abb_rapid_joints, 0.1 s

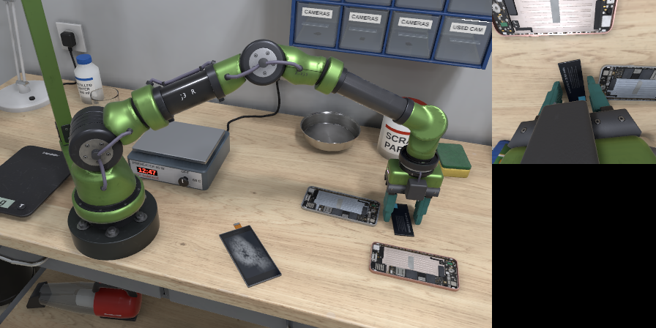R joints 14 64 -27 54 4 79 66, 521 -250 15, 0 0 -100, -81 58 0, 50. Camera -86 -697 656, 38 70 -60, 88 -47 1
MoveAbsJ [13.7,63.9,-27.0,53.9,3.6,79.4,66.1], vmax, fine, tool0;
g_MoveTo 50.3;

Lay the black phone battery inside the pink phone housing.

MoveAbsJ [13.7,64.0,-26.9,54.0,3.8,79.0,66.3], vmax, fine, tool0;
